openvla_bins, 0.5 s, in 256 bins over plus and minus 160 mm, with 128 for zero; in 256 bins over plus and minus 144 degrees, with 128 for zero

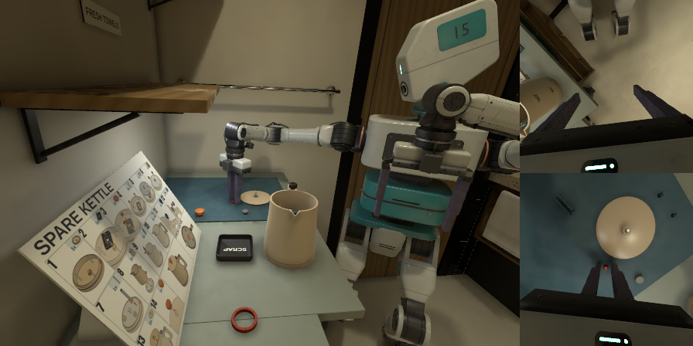R -97 97 964, -5 94 35, 71 28 -65, 25. L 345 101 575, -5 94 35, 91 18 -36, 128. Base. Camera 1261, 5 -94 -35

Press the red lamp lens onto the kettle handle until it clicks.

128 133 130 128 128 128 0 128 128 128 128 128 128 255 128 128 128
